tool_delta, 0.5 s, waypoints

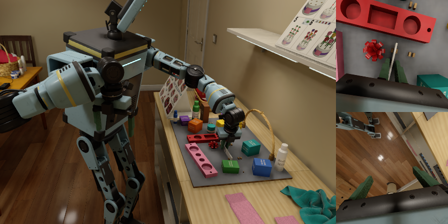R -167 436 738, 0 100 0, 96 0 -29, 110. L 315 724 1089, -5 96 26, 99 0 16, 15. Base. Camera 1576, 1 44 90, 100 -3 0

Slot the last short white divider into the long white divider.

R500500500 L500500501500500500485 B500500500
